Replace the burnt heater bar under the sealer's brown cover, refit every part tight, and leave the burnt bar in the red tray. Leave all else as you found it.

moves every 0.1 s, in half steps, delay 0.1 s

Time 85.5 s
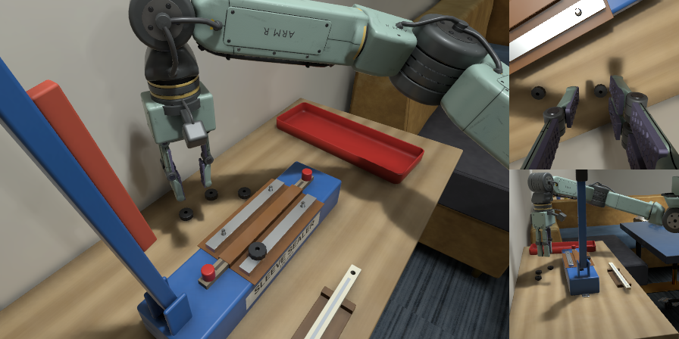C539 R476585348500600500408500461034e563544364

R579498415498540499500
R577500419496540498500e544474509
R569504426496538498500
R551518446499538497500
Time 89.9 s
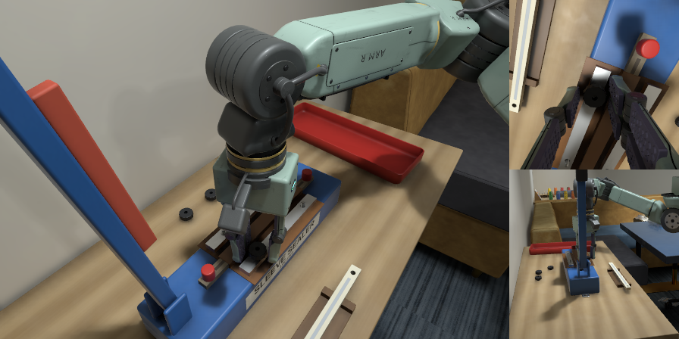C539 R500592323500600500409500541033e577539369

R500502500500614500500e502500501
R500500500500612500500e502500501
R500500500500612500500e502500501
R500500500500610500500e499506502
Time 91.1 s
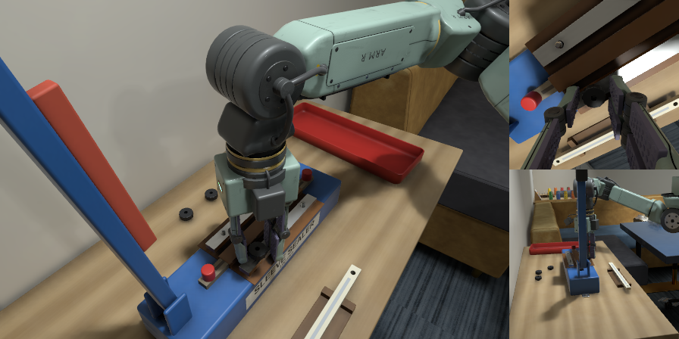C539 R500592323500600500597500523033e577539369

R500500500500610500500e506476492
R500500500500606500483e501496498
R500500500498568499500
R500500500498530499500
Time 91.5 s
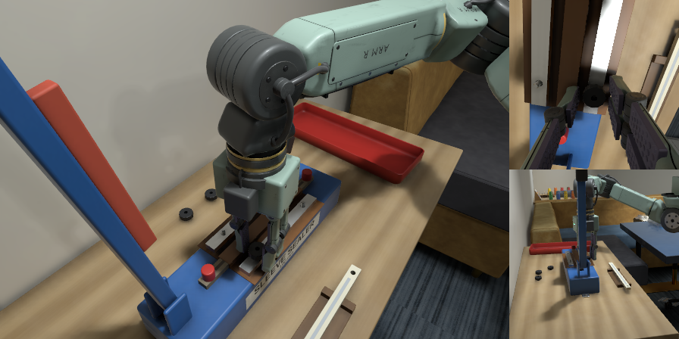C539 R500592323500600500584500446033e578536368

hold
hold
hold
hold
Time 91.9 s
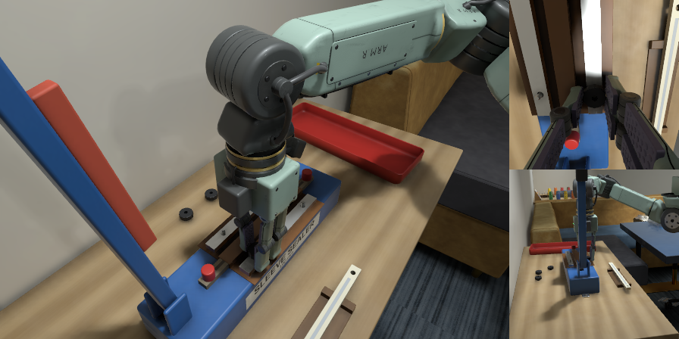C539 R500592323500600500576500435024e578536368

R500500500500454500500
R500498500500408500500e489536510
R500498500500390500500
R500498500500388500500
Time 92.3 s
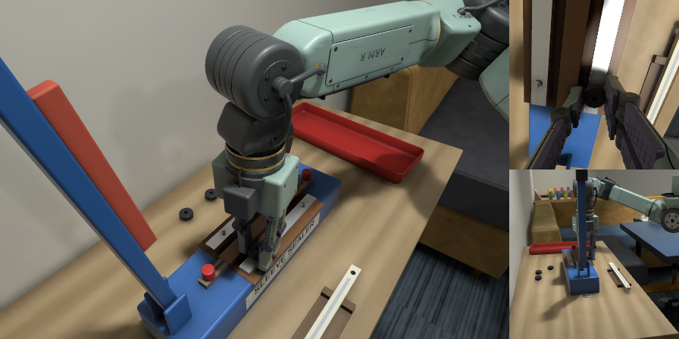C539 R500592323500600500593500464024e577540369

R500498500500386500500
R502498501499386502500e490540508
R502498501499388502500e496520505
R502498501499386502500e502502501
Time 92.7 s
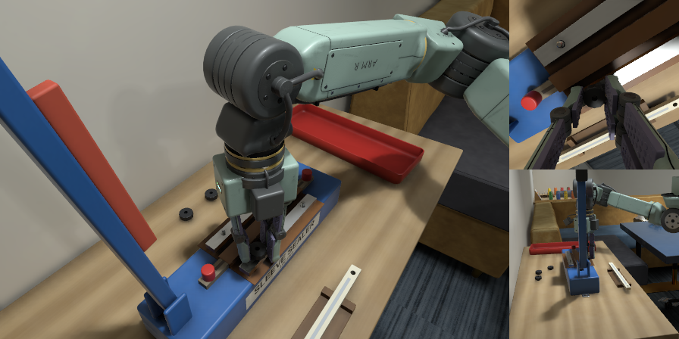C539 R500592323500600500590500544024e575547371

R502498501501386503500e502500501
R502498501499388502500e504494500
R502498501500388500500
R502498501500388500500e502500501
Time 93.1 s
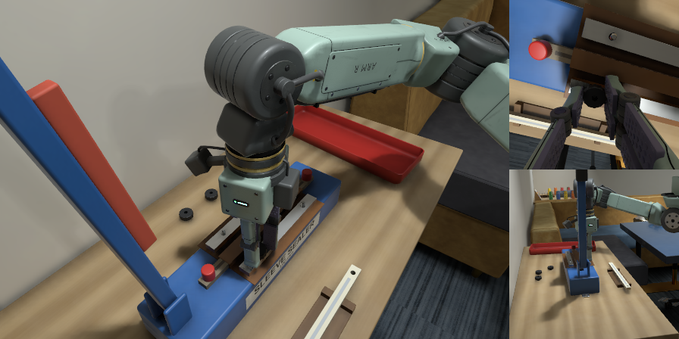C539 R500592323500600500527500596024e574548371

R501498503500386500500e504494500
R501498503500386500500
R501498503500386500500e502500501
R501498503499388502500e503494499
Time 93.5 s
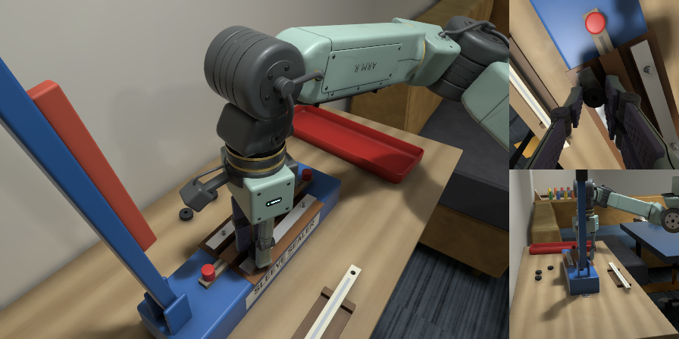C539 R500592323500600500447500585024e574549371

R499498502499386502500e504492500
R499498502500388500500e503494499
R499498502502386501500
R499498502502388501500e502498501
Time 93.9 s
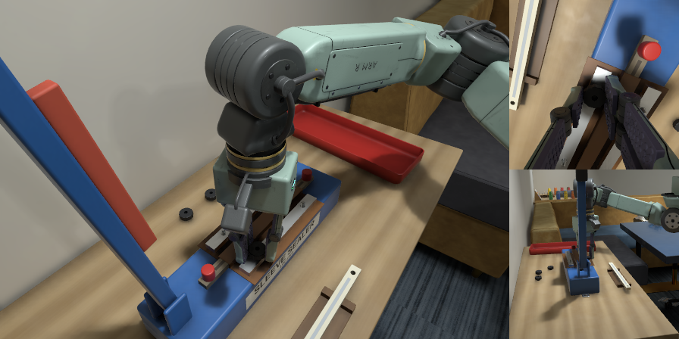C539 R500592323500600500401500517024e575548371

R499498502499388502500e502498501
R499498502499386502500e500502500
R499498502501386503500e503494499
R500498500501386503500
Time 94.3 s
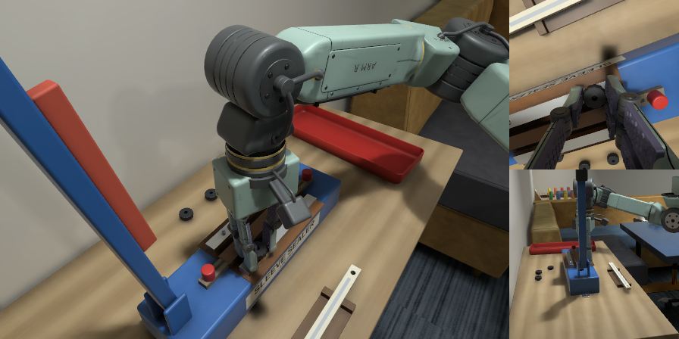C539 R500592323501600500420500439024e574549371

R500498500499386502500e504492500
R500498500500386500500e503494499
R500498500500384500500
R500498500500392500510
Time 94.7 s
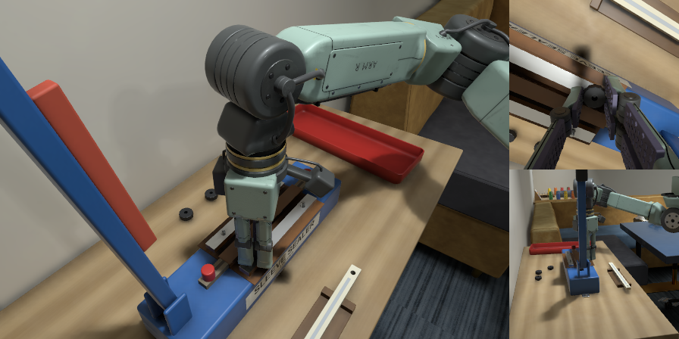C539 R500592323500600500491500400024e575548371

R500498500500436500509
R500498500500476500500
hold
hold
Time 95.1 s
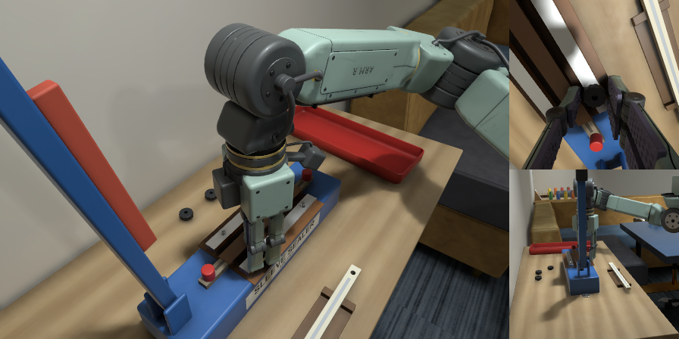C539 R500592323500600500541500409033e573551371

hold
R500500500500546500500
R500500500500592500500
R500500500500612500500
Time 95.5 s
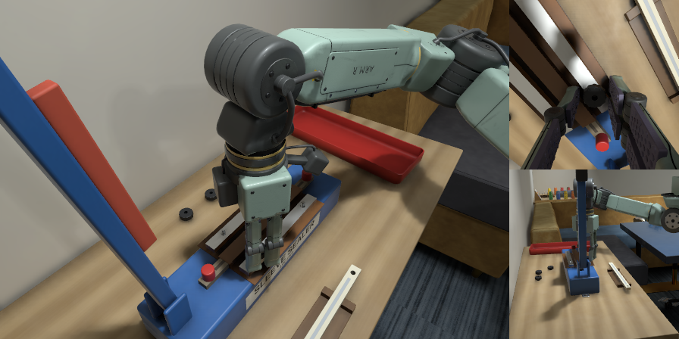C539 R500592323500600500520500402033e573551371

R500500500500612500500
R500500500500614500500e514462493
R500500500500612500500
R500500500500612500500
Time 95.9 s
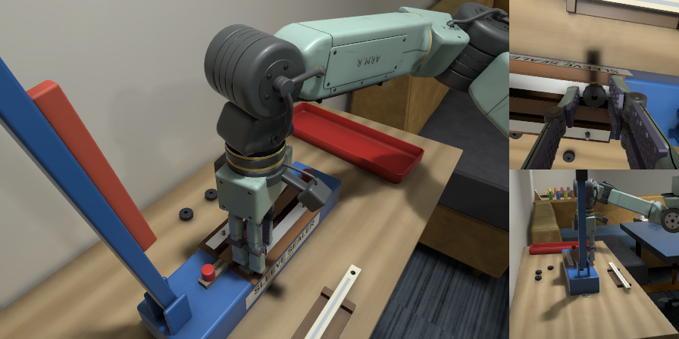C539 R500592323500600500441500419033e576543370

R500500500499614502500e508486497
R500500500499612502500
R500500500498612499500e502500501
R500500500498612499500e499504502
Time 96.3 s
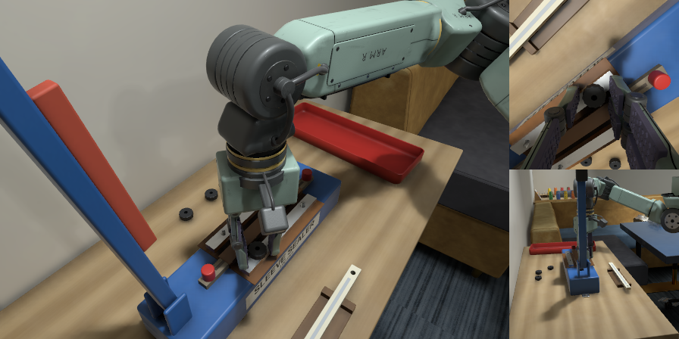C539 R500592323500600500401500489033e578538369

R500502500500612500500e498508504
R500500500500612500500e500500500
R500500500500610500500e503494499
R500500500500612500500e500502500
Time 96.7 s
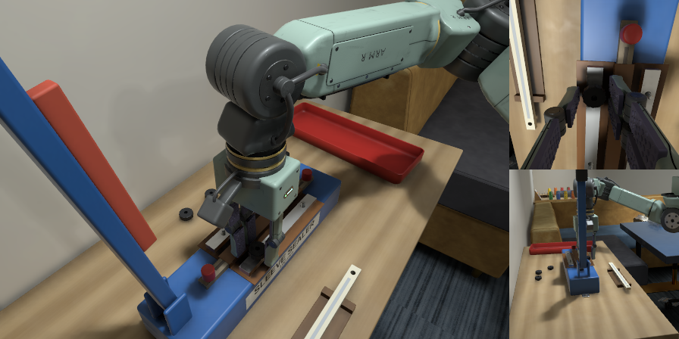C539 R500592323500600500424500565033e577539369

R500500500500614500500e500502500
R500500500498612499500e499506502
R500500500500612500500
R500500500500612500500e499504502
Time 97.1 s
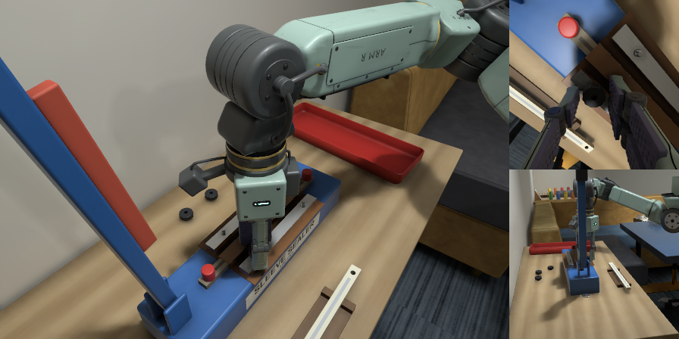C539 R500592323500600500498500600033e577539369

R500500500500614500500
R500502500498612499500e498510504
R500500500500612500500e500500500
R500500500500614500500e499504502
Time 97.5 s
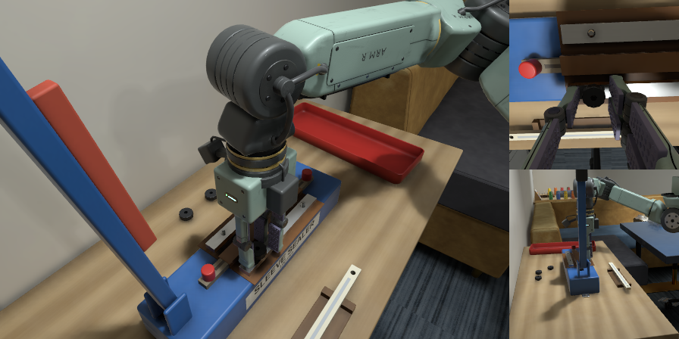C539 R500592323500600500573500569033e578539369

R500500500500612500500e500500500
R500500500498614499500e501496498
R500500500498612499500e500500500
R500500500500612500500
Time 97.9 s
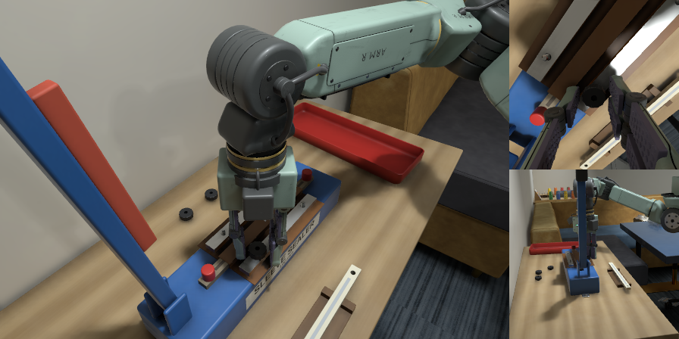C539 R500592323500600500600500492033e578538369

R500500500501602498483e504474491
R500500500501568498500
R500500500500530500500
hold
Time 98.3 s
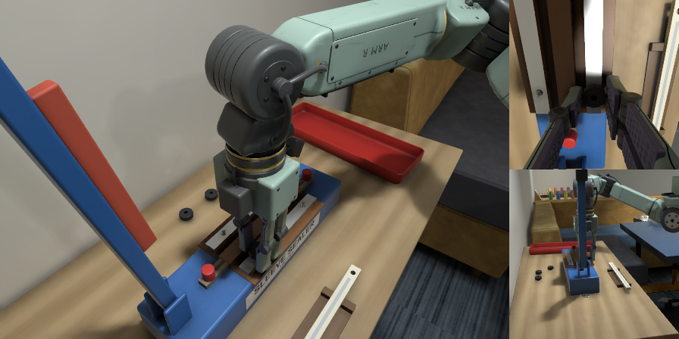C539 R500592323500600500577500436025e578535367

R502500501500502500500
hold
hold
R502500501500452500500
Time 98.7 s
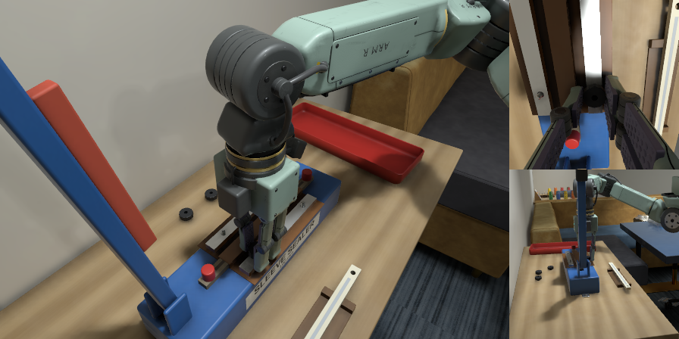C539 R500592323500600500575500434024e578534367

R502500501500406500500
R502500501500386500500
R502500501500384500500e488544512
R502500501500382500500
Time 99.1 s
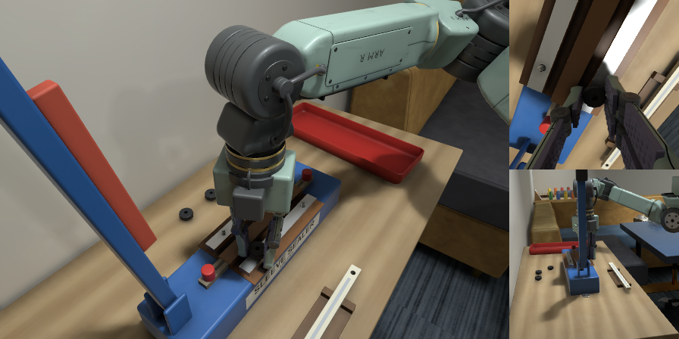C539 R500592323500600500600500492024e577539369

R502500501500386500500
R502500501500386500500
R501500503499384502500e498514504
R501500503499384502500
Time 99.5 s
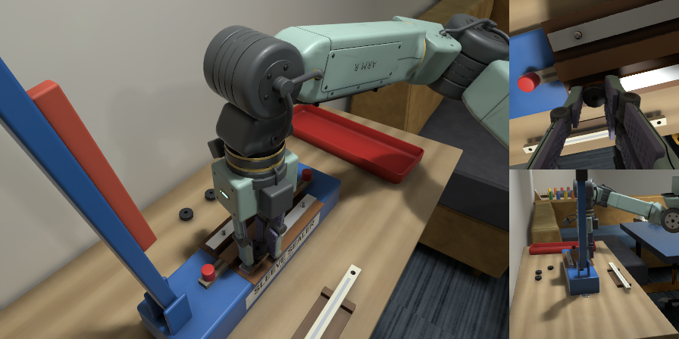C539 R500592323500600500573500568024e575547371

R501500503499384502500e501508503
R499500502499386502500e504494500
R499500502499388502500
R499500502499386502500e502502501
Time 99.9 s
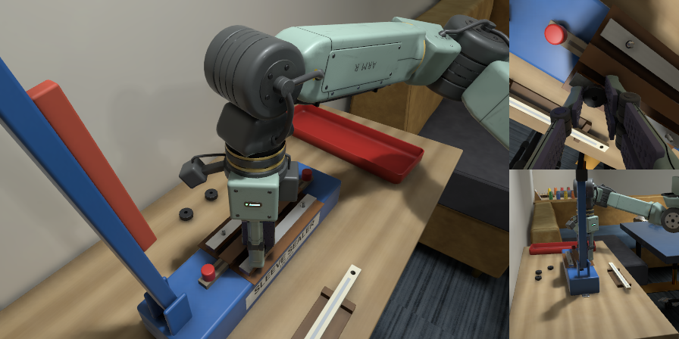C539 R500592323500600500497500600024e574547371

R499500502499386502500e504496500
R499500502499388502500
R499500502500386500500e503494499
R499500502500388500500
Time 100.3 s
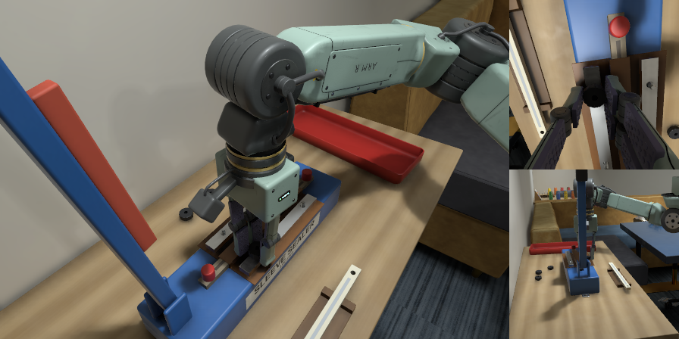C539 R500592323500600500424500565024e574549371

R499500502499388502500e502500501
R500500500499386502500e502498501
R500500500501388503500
R500500500501388503500e503496499
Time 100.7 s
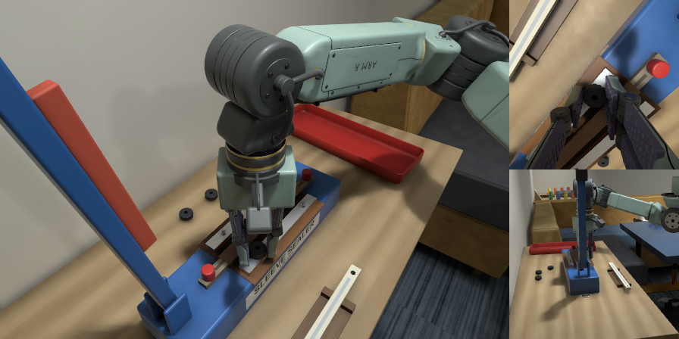C539 R500592323500600500401500487024e575548371

R500500500500386500500
R500500500500386500500e503494499
R500500500499384502500e503492499
R500500500499388502500
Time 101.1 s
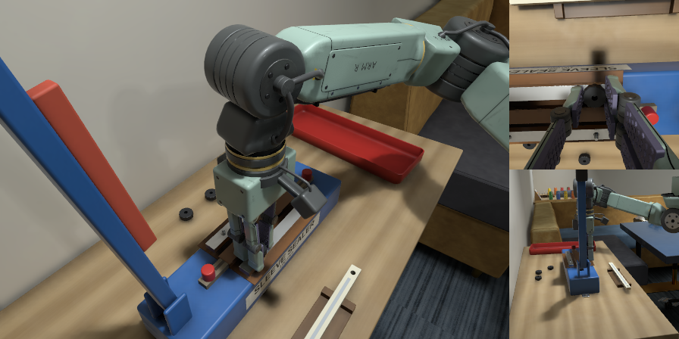C539 R500592323500600500443500418024e574548371

R500500500500386500500e494520504
R500500500500388500500e500500500
R500500500500394500510
R500500500500432500509
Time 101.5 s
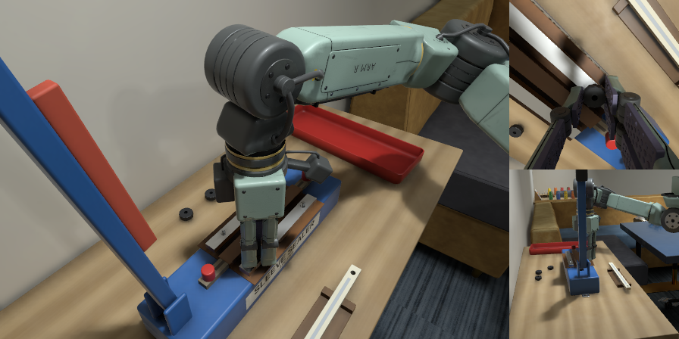C539 R500592323500600500523500403024e574549371

R500500500
R500500500500496500500
hold
R500500500
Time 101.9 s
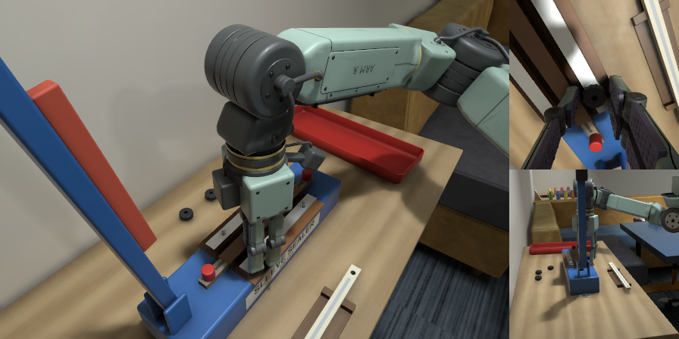C539 R500592323500600500541500409033e574550371

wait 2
R500500500500546500500
R500500500500592500500
R500498500500612500500e514460493
R500498500500610500500
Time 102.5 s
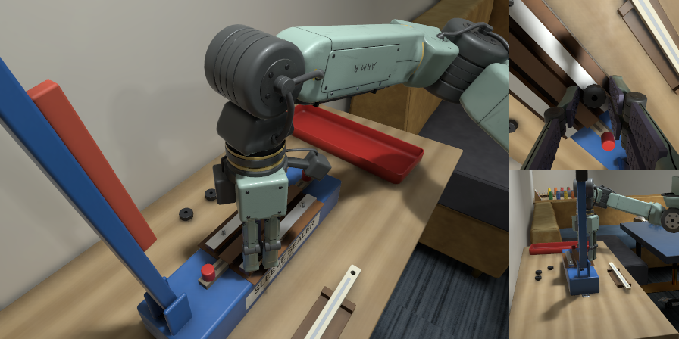C539 R500592323500600500509500400033e575548371

R500500500500610500500
R500500500500612500500
R500500500500612500500e505490498
R500500500498612499500
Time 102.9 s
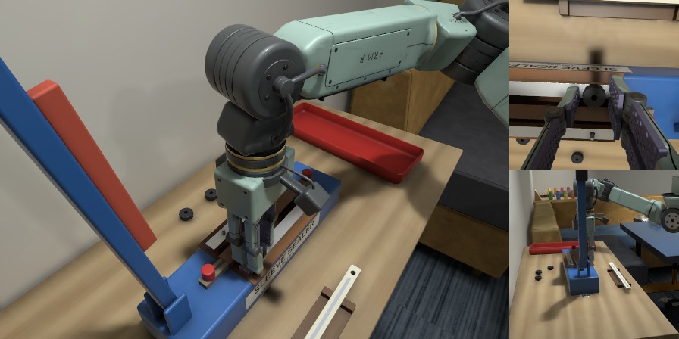C539 R500592323500600500434500425033e577539369

R500502500498612499500e502500501
R500498500500612500500e502498501
R500500500500610500500e503494499
R500500500500612500500e502500501
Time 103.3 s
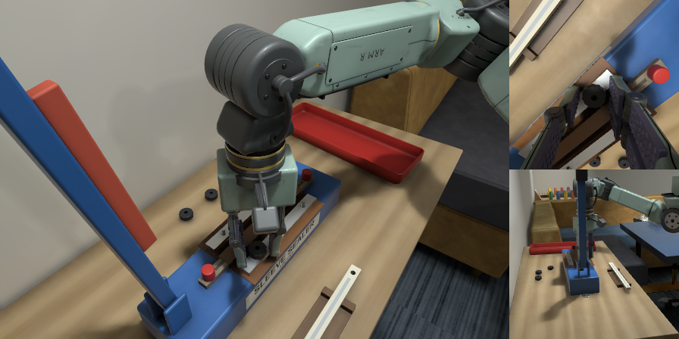C539 R500592323500600500400500498033e577539369

R500500500500612500500e502502501
R500500500500612500500e499506502
R500500500500614500500
R500500500500610500500e499504502
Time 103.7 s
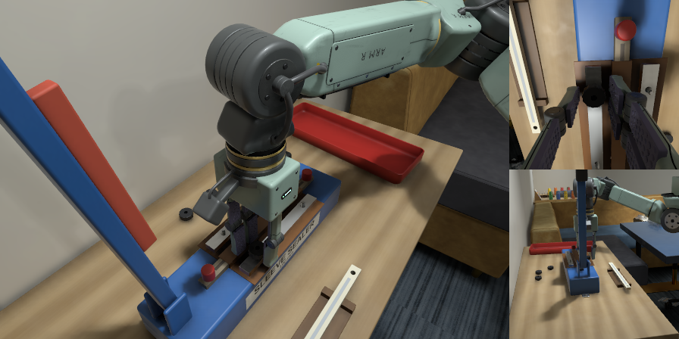C539 R500592323500600500431500572033e577539369

R500500500500612500500e500500500
R500502500500610500500e498510504
R500500500500612500500
R500500500498610499500e500500500
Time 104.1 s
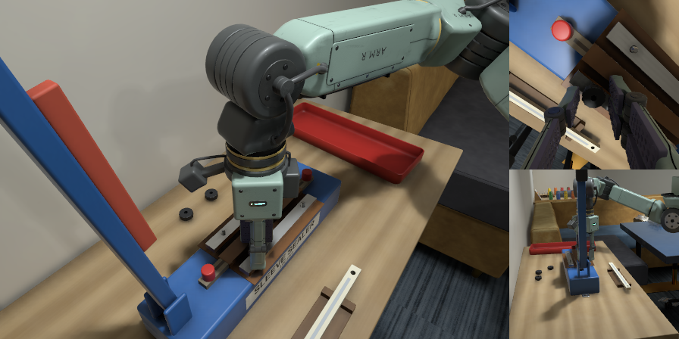C539 R500592323500600500507500600033e577539369

R500498500500614500500e500502500
R500500500500614500500e497506501
R500500500500612500500e500500500
R500500500500612500500e501494498
